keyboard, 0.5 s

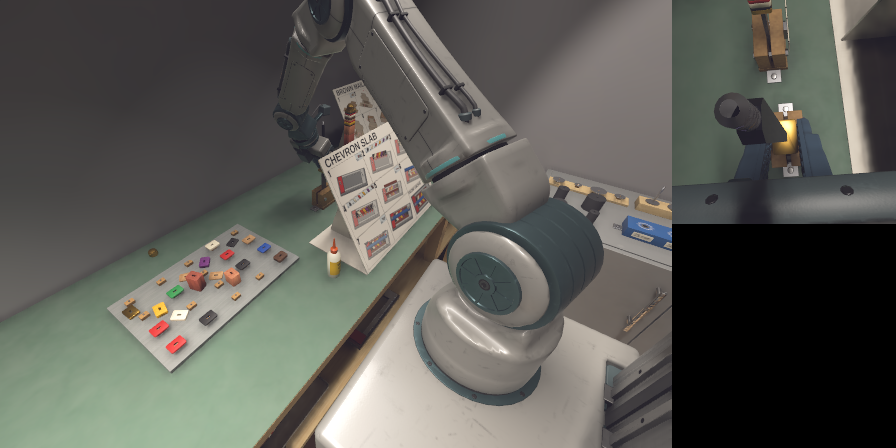R -31 427 818, 32 85 42, 79 0 -61, 22. Base. Camera 562, 1 62 78, 100 -1 0

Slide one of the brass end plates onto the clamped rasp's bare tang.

> f6 x10
